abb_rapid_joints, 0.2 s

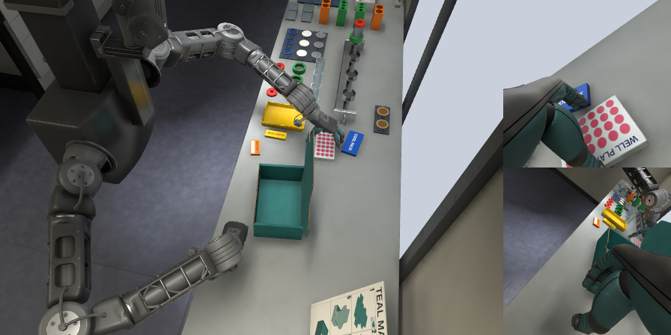R joints 55 72 -65 120 105 -63 -52, 399 -212 125, 0 -1 -100, -1 100 -1, 42, tips 15 19 124, 21 75 126, 4 76 125, -13 76 122. L joints 56 55 -71 93 43 -54 49, 622 304 39, 0 0 -100, -100 -4 0, 96, tips 15 12 123, 23 -105 124, 6 -106 125, -10 -40 66. Torso joints 311. Base. Camera 577 -661 1178, -14 57 -81, 98 21 -2
T_ROB_R: MoveAbsJ [54.9,71.8,-65.0,120.2,104.7,-62.9,-51.7], vmax, fine, tool0;
T_ROB_R: g_MoveTo 42.0;
T_ROB_R: Set_thumb [15.2,18.5,124.4];
T_ROB_R: Set_index [20.8,75.4,125.7];
T_ROB_R: Set_middle [4.3,75.6,125.1];
T_ROB_R: Set_ring [-12.9,76.0,122.1];
T_ROB_L: MoveAbsJ [56.3,54.8,-71.4,92.8,43.2,-54.2,49.5], vmax, fine, tool0;
T_ROB_L: g_MoveTo 96.0;
T_ROB_L: Set_thumb [14.7,12.2,123.0];
T_ROB_L: Set_index [23.5,-105.5,124.4];
T_ROB_L: Set_middle [6.1,-106.3,125.3];
T_ROB_L: Set_ring [-9.7,-39.8,65.9];
Set_torso [311.2];
Set_base [0.0,0.0,0.0];

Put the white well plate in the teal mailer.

T_ROB_R: MoveAbsJ [54.9,71.9,-65.0,120.2,104.7,-62.9,-51.6], vmax, fine, tool0;
T_ROB_R: g_MoveTo 42.1;
T_ROB_R: Set_thumb [15.2,18.0,124.8];
T_ROB_R: Set_index [20.7,75.0,125.3];
T_ROB_R: Set_middle [4.3,75.7,125.2];
T_ROB_R: Set_ring [-12.9,76.5,122.0];
T_ROB_L: MoveAbsJ [55.3,54.1,-72.6,91.2,41.8,-52.0,50.3], vmax, fine, tool0;
T_ROB_L: Set_thumb [14.8,12.3,123.0];
T_ROB_L: Set_index [23.5,-105.7,124.5];
T_ROB_L: Set_middle [6.3,-105.9,125.7];
T_ROB_L: Set_ring [-9.7,-39.6,66.6];
Set_base [-0.1,-0.2,0.0];
